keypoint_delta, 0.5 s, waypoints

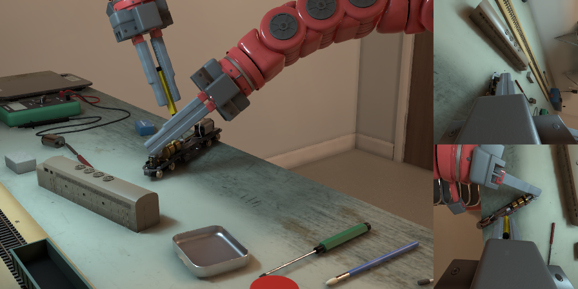R -80 194 804, 29 94 -16, -86 19 -47, 10. L -92 240 711, -78 57 -27, -61 -78 11, 0. Camera 1140, -1 32 95, 100 3 0

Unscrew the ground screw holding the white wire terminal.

R500502499493501496509497505 L500503500501501500501500500
